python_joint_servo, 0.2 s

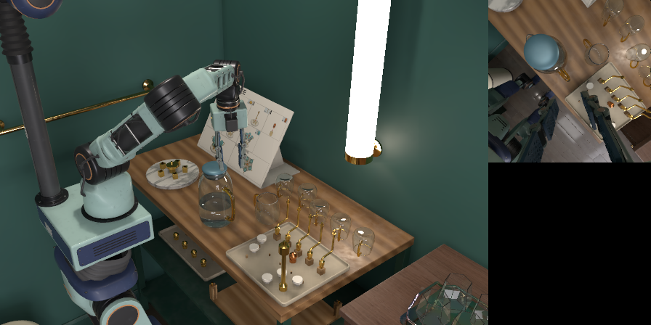R joints 82 51 100 124 -52 73 -24, 391 -54 1088, 4 3 -100, 91 -42 3, 46. Torso joints 425. Base. Camera -392 -1197 1894, 51 70 -51, 80 -59 -2
arm.servo_j([1.432, 0.895, 1.752, 2.170, -0.916, 1.279, -0.415])
arm.gripper.move(0.046)
torso.move(0.425)
base.move(0.000, 0.000, 0.000)

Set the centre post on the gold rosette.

arm.servo_j([1.546, 0.959, 1.723, 2.136, -0.974, 1.331, -0.633])
